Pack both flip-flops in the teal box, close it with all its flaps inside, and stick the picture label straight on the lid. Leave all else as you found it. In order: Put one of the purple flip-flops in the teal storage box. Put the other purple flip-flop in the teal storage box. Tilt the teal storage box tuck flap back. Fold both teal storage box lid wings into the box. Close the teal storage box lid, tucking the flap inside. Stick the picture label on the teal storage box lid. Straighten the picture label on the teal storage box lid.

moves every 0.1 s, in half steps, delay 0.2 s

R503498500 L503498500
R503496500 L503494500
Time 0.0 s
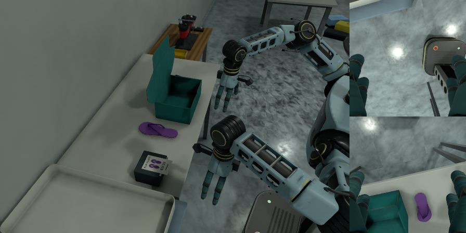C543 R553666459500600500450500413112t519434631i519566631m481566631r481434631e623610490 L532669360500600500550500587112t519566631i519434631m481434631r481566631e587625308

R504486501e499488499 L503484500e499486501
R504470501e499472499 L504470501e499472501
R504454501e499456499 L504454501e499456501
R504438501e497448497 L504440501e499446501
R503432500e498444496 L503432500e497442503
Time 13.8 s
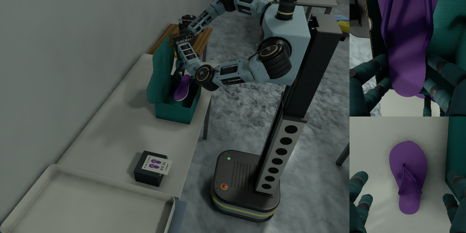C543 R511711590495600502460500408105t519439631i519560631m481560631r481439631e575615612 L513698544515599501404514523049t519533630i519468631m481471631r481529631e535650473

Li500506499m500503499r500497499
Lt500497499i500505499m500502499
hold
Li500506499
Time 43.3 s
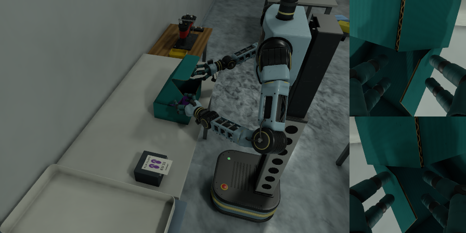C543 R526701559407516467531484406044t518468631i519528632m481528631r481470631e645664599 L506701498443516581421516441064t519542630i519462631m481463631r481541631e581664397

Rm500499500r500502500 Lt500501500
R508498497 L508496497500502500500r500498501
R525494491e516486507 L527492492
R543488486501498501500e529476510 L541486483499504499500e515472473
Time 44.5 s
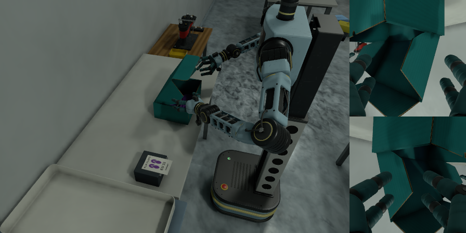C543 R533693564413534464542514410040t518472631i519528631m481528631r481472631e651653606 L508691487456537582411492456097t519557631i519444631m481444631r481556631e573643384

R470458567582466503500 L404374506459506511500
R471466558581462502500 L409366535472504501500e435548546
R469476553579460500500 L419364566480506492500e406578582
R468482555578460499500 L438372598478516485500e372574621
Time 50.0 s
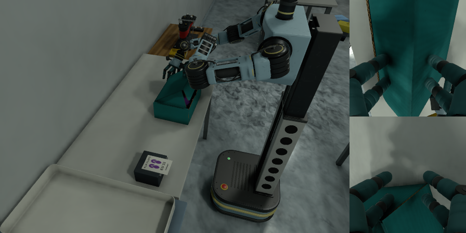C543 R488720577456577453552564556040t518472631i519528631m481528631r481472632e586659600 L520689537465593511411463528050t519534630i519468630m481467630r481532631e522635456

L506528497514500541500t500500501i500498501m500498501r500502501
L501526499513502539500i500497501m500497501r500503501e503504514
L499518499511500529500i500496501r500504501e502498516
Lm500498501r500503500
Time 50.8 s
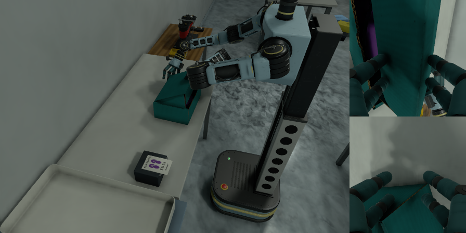C543 R488721577456577453552564556040t518472631i519528631m481528631r481472631e586659600 L521696537436574521429433523052t519534631i519465631m481465631r481534631e523637458

Lt500499499m500502500
hold
Rr500499500 Li500502500
Lm500503500
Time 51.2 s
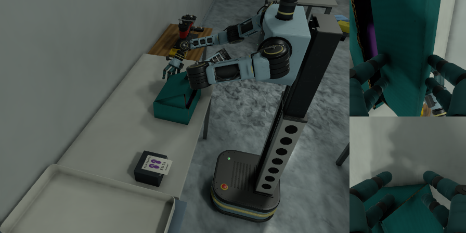C543 R488721577456577453552564556040t518472631i519528631m481528631r481472631e586659600 L521696537436574521429433523053t519534631i519465631m481465631r481534631e523637459

L500500497i500503500
L503510497500500500500m500504500e499496501
L507524496500500497500i500503499m500504499e499490510
L508528494495500487500i500503499e497488506
L510524493491500472500t500499500m500504499e496488499
L508516494487500461500t500498501r500498500
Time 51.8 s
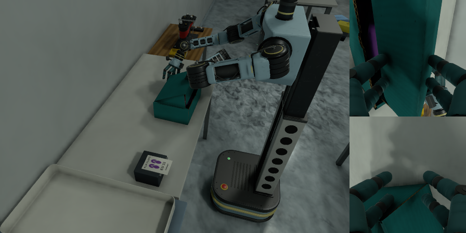C543 R488721577456577453552564556040t518472631i519528631m481528631r481472631e586659600 L521697537437575521429433523052t519534631i519466631m481466631r481534631e523637459

L508510494486500454500i500503500
Rr500501500 L507506496484500450500r500497500
L507506496483500448500i500503500
L507506496483500448500t500498500i500500501m500501500r500497499
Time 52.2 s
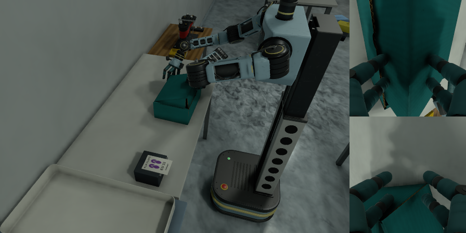C543 R488721577456577453552564556040t518472631i519528631m481528631r481472631e586659600 L523700536450585516419448527051t519534631i519466631m481466631r481535631e522635458

L507508496484500450500i500499500m500498500
L506514497484500450500i500498500
Rr500500501 L506522497486500451500t500499500
L506528497489500462500r500499500
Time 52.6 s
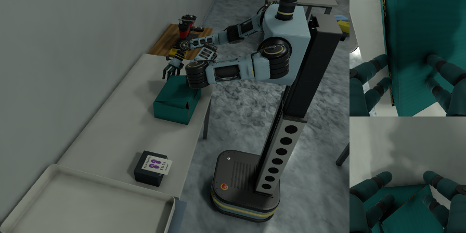C543 R488721577456577453552564556040t518472631i519528631m481528631r481472631e586659600 L524701535475597508408474530049t519533631i519468631m481469631r481533631e522635458

L506532497494500475500r500501501
Rr500500499 L506526497
Rr500500499
hold
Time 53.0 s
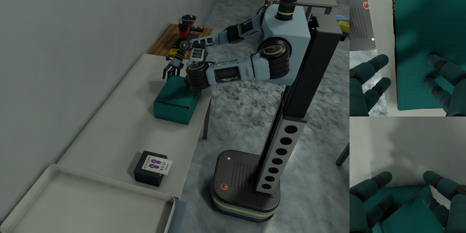C543 R488721577456577453552564556040t518472631i519528631m481528631r481472632e586659600 L525705535498600501405497531050t519533631i519467631m481467631r481532631e523638459

hold
hold
hold
R499478513t500501500i500498499m500498499r500501500 L500480494503500500500t500494499i500505500m500505500r500495499
R496456521504498498500t500504499i500493498m500492498r500506499 L497460483507502498500
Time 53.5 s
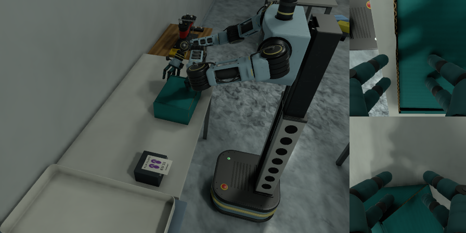C543 R488721577456577453552564556040t518472631i519528631m481528631r481472631e586659600 L526707535500600500405500531051t519533631i519467631m481467631r481533631e524639460

R490418510520492497500t500508498i500488497m500487497r500512497 L488450445523508496500t500495500r500495500
R488390481538484492500t500509498i500486497m500486497r500514497 L480454402541514492500t500496500i500505500m500504500r500495500
R490374444556476490500t500500501i500500501m500500501r500500501 L472460358558518491500t500500501i500501500m500501500r500499500
R496372414567470487500i500506502m500507502r500494502 L468466333568518489500t500493499i500511498m500511498r500489498
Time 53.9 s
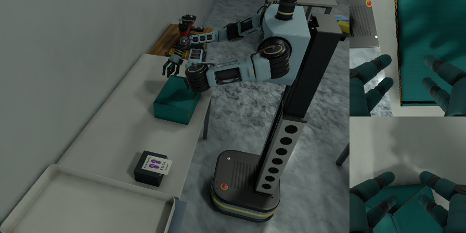C543 R487713579458579456552561560028t518477630i519521629m481520630r481479629e586657602 L525702531501600507406499533041t519528631i519471631m481471631r481529631e522637455

R499380384570468486500 L468470321569512491500t500499500i500503500m500503500r500498500
R500390363570470486500 L469474317566506497500t500494498i500509498m500508498r500491498
R494408352562474490500 L469478317560496504500t500502500i500498501m500498501r500502501
R488422352552478491500 L469480317553486511500
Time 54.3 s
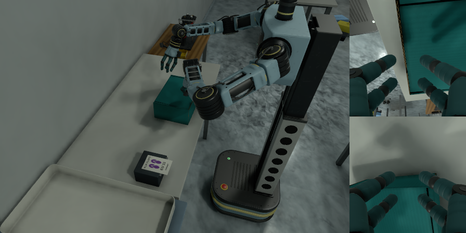C543 R486694566469593480543532584031t518476631i519523631m481523631r481476631e578648603 L520697507509591541409491540030t519524631i519477630m481477630r481523630e528636416

R485440373539484493500 L472482317543478518500
R487456400530488495500 L473484318535470524500t500501501
R492472438 L476486318522460532500
L477492320511452538500r500501500e634404456
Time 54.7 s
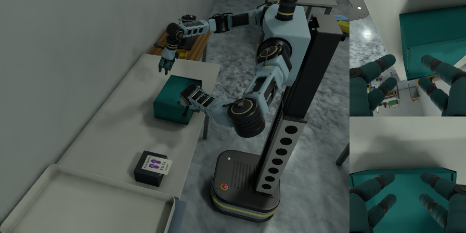C543 R484683544475597504534505594033t518475631i519525631m481525631r481475631e562639588 L515694479501576565407476529033t519525631i519476631m481476631r481524631e552626386

L479500324496446543500e627422473
L480508328484442546500e618444485
L482520341473442546500
L484532353465444544500
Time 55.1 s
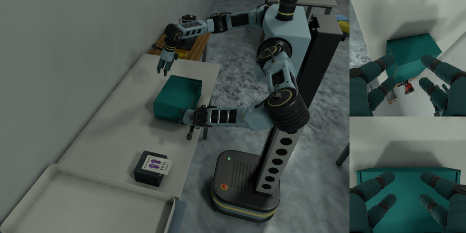C543 R483680538476597508532500595033t518475631i519525631m481525631r481475631e557636581 L511692451470568566410456504033t519525631i519475631m481476631r481525631e574610378

L485548370456448544500
L484564383449454545500
L484580394448466550500
L486592404451478558500
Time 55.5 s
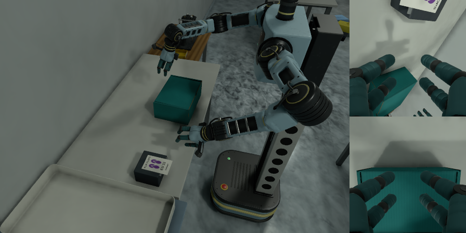C543 R483680538476597508532500595033t518475631i519525631m481525631r481475631e557635580 L507698428437567539425435489033t519525631i519475631m481476631r481525631e585605377

L489590421464494568500
L492582438478510573500
L497566456492522572500
L500550470502528565500
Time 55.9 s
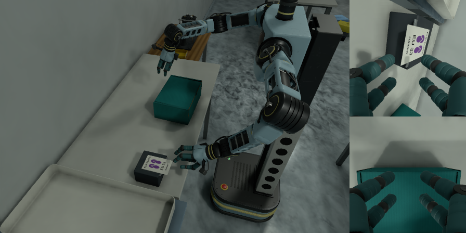C543 R483680538476597508531500595033t518475631i519525631m481525631r481475631e557636580 L503712411414550515450414500034t519525631i519475631m481476631r481525631e574613377

L502532489504522545500
L504516501505514527500
hold
hold
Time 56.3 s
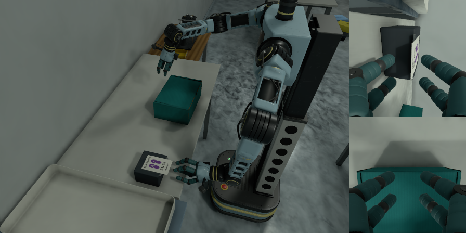C543 R483680538476597508531500595033t518475631i519525631m481525631r481475631e557636580 L502719405405520525480402505034t519525631i519475631m481475631r481525631e561630383

hold
hold
hold
hold
R503500503 L503498503
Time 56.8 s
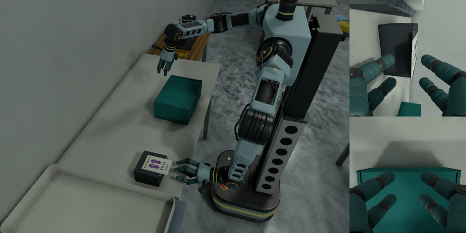C543 R483680538476597508532500595033t518475631i519525631m481525631r481475631e557636580 L503719405405517527484401505034t519525631i519475631m481475631r481525631e560634385

L503498506
hold
hold
hold
R503498503
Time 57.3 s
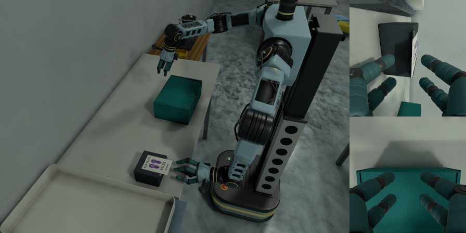C543 R483680538476597508532500595033t518475631i519525631m481525631r481475631e557636580 L503719406405517527484401505034t519525631i519475631m481475631r481525631e560634385

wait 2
L489496506t500494500i500505500m500504500r500495500
L473494511499500499500
L462494514i500505500m500504500r500495500
L457496514t500494500i500505500m500504500r500495500
L457498514t500494500i500505500m500504500r500495500
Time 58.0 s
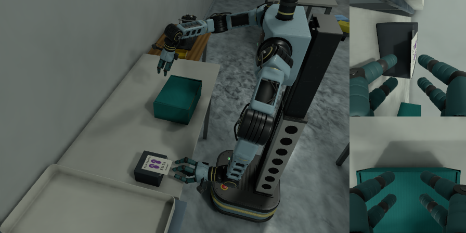C543 R483680538476597508532500595033t518475631i519525631m481525631r481475631e557636581 L500719407405517527483402505025t519520631i519479631m481478631r481521631e560634385

L461498513t500494500i500505500m500504500r500495500
L472498509t500494500i500505500m500504500r500495500
Lt500494500i500505500m500504500r500495500
Lt500494500i500505500m500504500r500495500
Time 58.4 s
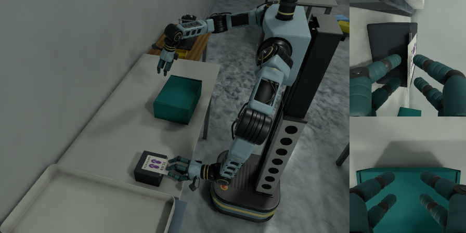C543 R483680538476597508532500595033t518475631i519525631m481525631r481475631e557636581 L493719409405518527483402505014t519514631i519484631m481482631r481516631e558634385

Lt500494500i500505500m500504500r500495500
Lt500495500i500505500m500504500r500495500
Lt500499500i500505500m500504500r500495500
Li500505500m500499500r500495500
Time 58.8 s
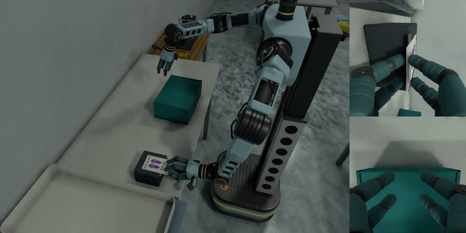C543 R483680538476597508532500595033t518475631i519525631m481525631r481475631e557636581 L492719409405518527483402505002t519507632i519489631m481487631r481511631e558634386

Lt500498499i500503500m500499500r500497500
Lt500494498i500505498m500504499r500496498
Lt500490496i500509495m500510496r500491495
L501494501t500489495i500513493m500513495r500488494
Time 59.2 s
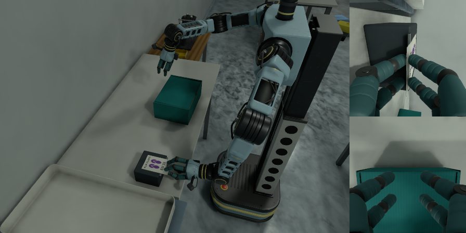C543 R483680538476597508532500595033t518475631i519525631m481525631r481475631e557636581 L492719409405518527483402505000t519507632i519492632m481488631r481507632e558634386

L500478503
L496456504500502500500r500491495
L492436506
L486422509
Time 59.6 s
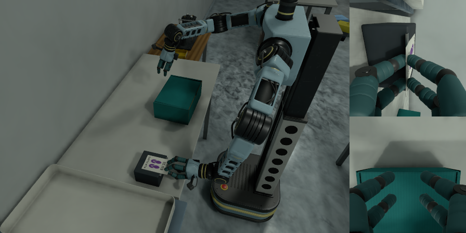C543 R483680538476597508532500595033t518475631i519525631m481525631r481475631e557636581 L492717409405518527483402505000t519505631i519493631m481493629r481505630e558633385

L477416519m500507497
L464412532
L451410547
L445410561
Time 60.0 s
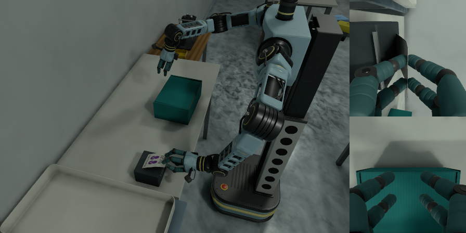C543 R483680539476597508532500595033t518475631i519525631m481525631r481475631e557636581 L489706411406518527482402505000t519505631i519493631m481493629r481505630e563625381

L453418585
L471430607499502499500
L498450630498502496500
L523468642498504493500
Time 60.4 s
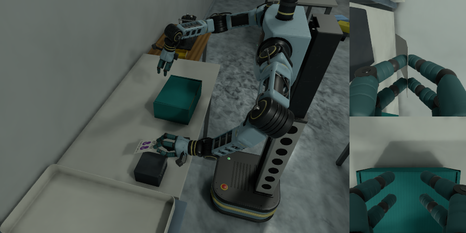C543 R483680538476597508532500595033t518475631i519525631m481525631r481475631e557636581 L480693421405518527483402505000t519505631i519493631m481493629r481505630e566619379

L539482649497504492500
L546490650497504492500
L549494653497502489500e437548534
L551496653497502489500e425554548
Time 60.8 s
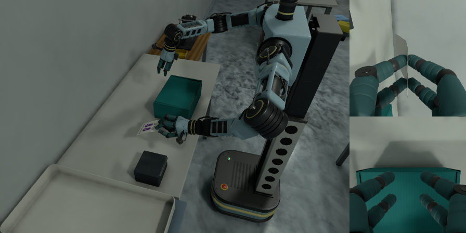C543 R483680539476597508532500595033t518475631i519525631m481525631r481475631e557636581 L483688443407522528479402507000t519505631i519493631m481493629r481505630e563621381

L551496653497504489500e418558561
L551496653495504490500e413562575
L550496651495504490500e414566589
L550496651495504490500e418570604
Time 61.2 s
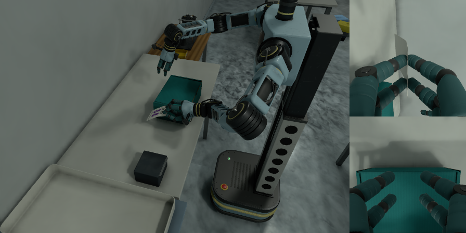C543 R483680539476597508532500595033t518475631i519525631m481525631r481475631e557636581 L490687467408528528474404508000t519505631i519493631m481493629r481505630e553629387

L553494651497504489500e424568618
L553494651497502489500
L553494651497502489500
L550494651495502490500
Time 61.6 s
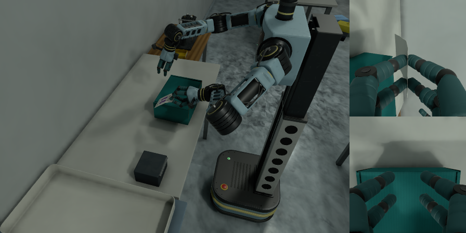C543 R483680538476597508532500595033t518475631i519525631m481525631r481475631e557636581 L497687491410533529469406511000t519505631i519493631m481493629r481505630e539640402

L550494651497502489500
L550496646498504490500
L545508622497502489500
L537522592497502486500r500492497
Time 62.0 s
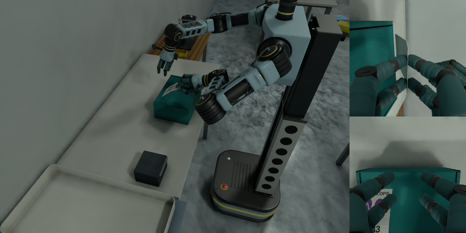C543 R483680539476597508532500595033t518475631i519525631m481525631r481475631e557636581 L505686515412539529463408513000t519505631i519493631m481493629r481505630e532650424

L527540556495502482500
L519552526494502478500
L514552508492500476500
L513548498492500476500
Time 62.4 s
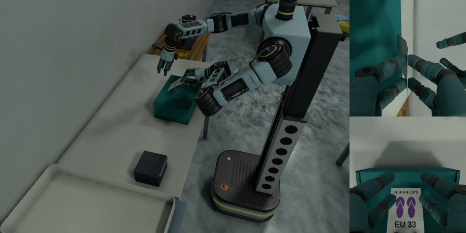C543 R483680539476597508532500595033t518475631i519525631m481525631r481475631e557636581 L510691529416546528456411515000t519505631i519493631m481493629r481505630e532656441

L515540495491500475500
L515534495491500475500e499498499
L513522495494500480500
hold
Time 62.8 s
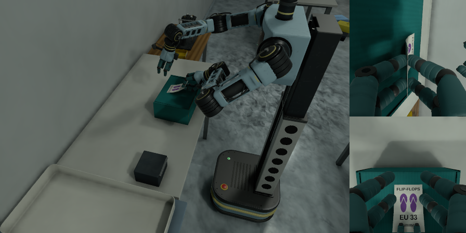C543 R483680539476597508532500595033t518475631i519525631m481525631r481475631e557636581 L512699529423558526445419519000t519505631i519493631m481493629r481505630e533658443

hold
L503502500
L503500500
hold
